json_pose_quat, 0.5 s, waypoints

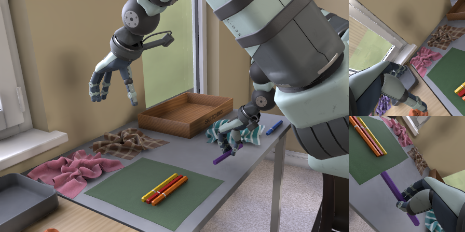R 406 -164 791, 1 -1 -100, 100 5 1, 10, tips 14 25 104, 17 49 106, 3 47 105, -11 45 102. L 524 158 1025, 0 0 -100, -100 0 0, 81, tips 13 10 103, 18 -89 104, 3 -89 105, -11 -90 102. Base. Camera 13 657 1223, 55 -77 -33, -82 -57 -4
{"right": {"position": [0.406, -0.164, 0.791], "rotation": [0.005, 0.690, 0.724, -0.001], "gripper": 0.010, "thumb": [0.014, 0.025, 0.104], "index": [0.017, 0.049, 0.106], "middle": [0.003, 0.047, 0.105], "ring": [-0.011, 0.045, 0.102]}, "left": {"position": [0.524, 0.158, 1.025], "rotation": [0.000, -0.707, 0.707, 0.001], "gripper": 0.081, "thumb": [0.013, 0.010, 0.103], "index": [0.018, -0.089, 0.104], "middle": [0.003, -0.089, 0.105], "ring": [-0.011, -0.090, 0.102]}, "base": [0.000, 0.000, 0.000]}

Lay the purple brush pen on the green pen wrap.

{"right": {"position": [0.467, -0.016, 0.802], "rotation": [0.004, 0.696, 0.718, -0.001], "gripper": 0.000, "thumb": [0.012, 0.037, 0.101], "index": [0.017, 0.040, 0.103], "middle": [0.004, 0.044, 0.103], "ring": [-0.010, 0.042, 0.102]}, "left": {"position": [0.524, 0.159, 1.025], "rotation": [-0.001, -0.707, 0.707, 0.001]}}
